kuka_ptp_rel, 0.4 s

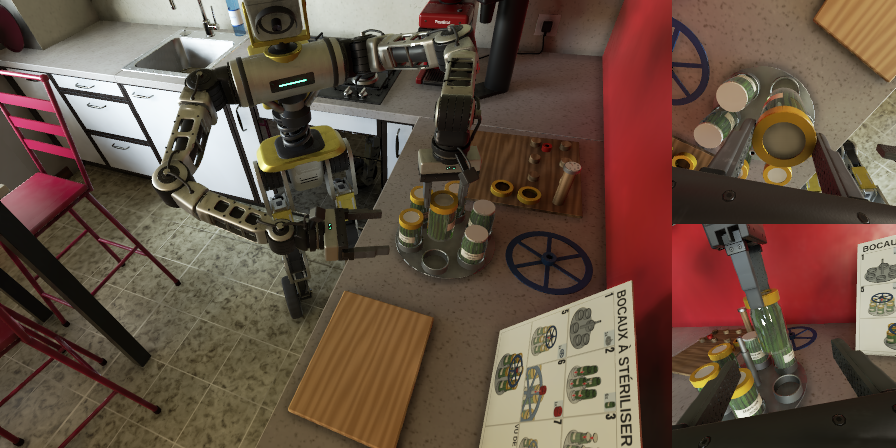R joints 75 26 -90 74 -6 28 -100, 557 74 1078, 20 97 -10, 98 -20 0, 95. L joints 110 29 -107 63 108 -92 14, 560 217 1122, 0 0 -100, -31 -95 0, 58. Torso joints 473. Base. Camera 1106 -112 1725, -68 12 -73, 27 96 -10

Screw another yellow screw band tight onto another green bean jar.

R: PTP_REL {A1 -2.63, A2 -13.16, A3 0.53, A4 -10.71, A5 -1.29, A6 -0.60, A7 -1.51}
L: PTP_REL {A1 1.67, A2 -0.62, A3 -3.89, A4 -0.27, A5 2.91, A6 1.62, A7 45.93}
L: GRIP(44.4)
SET_torso({t1 1.6})
